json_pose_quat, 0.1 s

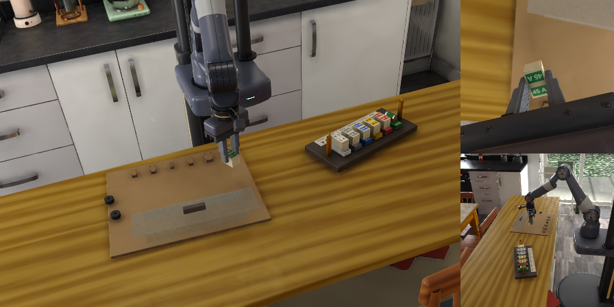R 536 -95 91, 0 -1 -100, 39 -92 1, 26. Base. Camera 1523 -341 823, -79 20 -58, 30 95 -9
{"arm": {"position": [0.536, -0.095, 0.091], "rotation": [0.005, 0.980, 0.197, -0.001], "gripper": 0.026}, "base": [0.000, 0.000, 0.000]}

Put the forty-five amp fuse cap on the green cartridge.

{"arm": {"position": [0.533, -0.038, 0.095], "rotation": [0.003, 0.982, 0.188, 0.001], "gripper": 0.001}}
